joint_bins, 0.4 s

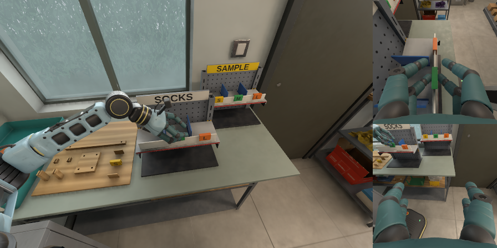R joints -44 1 97 138 -59 100 -140, 182 -401 267, 79 39 -48, 42 -90 -5, 112, tips 19 -66 131, 19 66 131, -19 66 131, -19 -66 131. L joints 47 58 -47 115 93 -58 63, 486 105 217, 27 -71 -66, -94 -34 -1, 25, tips 18 20 131, 19 -20 131, -19 -12 133, -19 11 133. Torso joints 806. Base. Head 11 44. Camera 132 15 611, 71 14 -69, 19 -98 0

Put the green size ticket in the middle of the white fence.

128 128 128 128 128 128 128 255 128 128 128 128 128 128 128 128 128 128 128 128 124 128 127 127 126 131 125 57 128 128 128 128 128 128 128 128 128 128 128 128 128 128 128 128 128 128
